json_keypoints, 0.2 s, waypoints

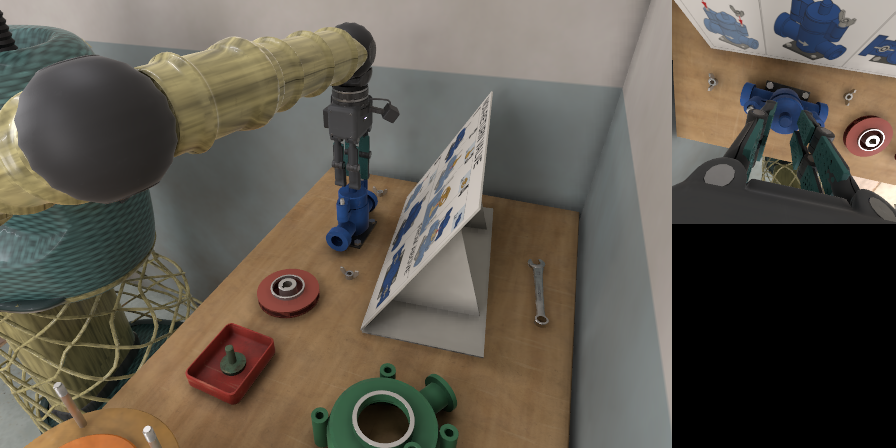R 640 94 141, 0 1 -100, -23 -97 -1, 30. Camera 798 -665 569, -20 79 -58, 97 22 -4
{"arm": {"points": [640.3, 93.6, 261.0, 646.0, 118.8, 141.2, 634.5, 70.0, 140.9]}}

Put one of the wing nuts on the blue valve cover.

{"arm": {"points": [644.6, 113.9, 269.9, 650.2, 138.9, 150.0, 638.7, 90.1, 149.8]}}
